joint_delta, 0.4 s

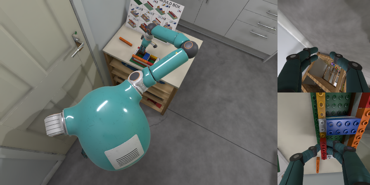R joints 95 125 -75 118 112 -62 -107, 409 -450 825, 17 14 -98, -52 85 3, 10, tips 0 -14 145, 12 13 146, -12 12 146. L joints 47 14 -122 25 -77 51 -44, 6 320 234, -68 31 -66, 1 -90 -43, 30, tips 0 24 146, 12 -23 147, -12 -23 147. Torso joints 320. Base. Camera -267 -17 1828, 35 -21 -91, -48 -88 2

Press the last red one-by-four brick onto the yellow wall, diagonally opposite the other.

R491490490497493514501490t500520491i500483493m500484493 L502502499505499500503499t500500499i500500500m500500500 B500500500
